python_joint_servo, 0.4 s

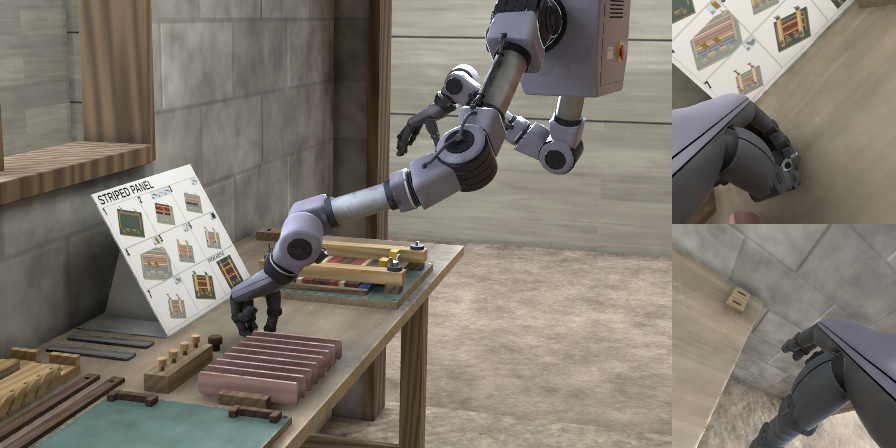R joints 6 20 122 17 -90 10, 480 -339 237, 0 0 -100, 100 0 0, 96, tips 15 -12 123, 26 105 124, 5 106 125, -16 106 122, -40 102 103. L joints -4 47 68 71 -38 -33, 398 615 15, 0 0 -100, -100 6 0, 13, tips 15 -30 125, 21 -58 126, 5 -58 125, -11 -40 66, -27 -37 60. Torso joints 582. Base. Camera -566 2162 597, 45 -87 -20, -89 -46 1
right.servo_j([0.105, 0.348, 2.133, 0.297, -1.564, 0.183])
right.gripper.move(0.096)
right.move_thumb(0.015, -0.012, 0.123)
right.move_index(0.026, 0.105, 0.124)
right.move_middle(0.005, 0.106, 0.125)
right.move_ring(-0.016, 0.106, 0.122)
right.move_little(-0.040, 0.102, 0.103)
left.servo_j([-0.077, 0.826, 1.182, 1.248, -0.655, -0.583])
left.gripper.move(0.013)
left.move_thumb(0.015, -0.030, 0.125)
left.move_index(0.021, -0.058, 0.126)
left.move_middle(0.005, -0.058, 0.125)
left.move_ring(-0.011, -0.040, 0.066)
left.move_little(-0.027, -0.037, 0.060)
torso.move(0.582)
base.move(0.000, 0.000, 0.000)

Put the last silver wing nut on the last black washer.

right.servo_j([0.105, 0.346, 2.133, 0.295, -1.565, 0.182])
left.servo_j([-0.099, 0.847, 1.217, 1.245, -0.654, -0.549])
left.gripper.move(0.000)
left.move_thumb(0.016, -0.043, 0.122)
left.move_index(0.021, -0.054, 0.124)
left.move_middle(0.005, -0.052, 0.124)
left.move_ring(-0.011, -0.040, 0.062)
left.move_little(-0.027, -0.038, 0.056)
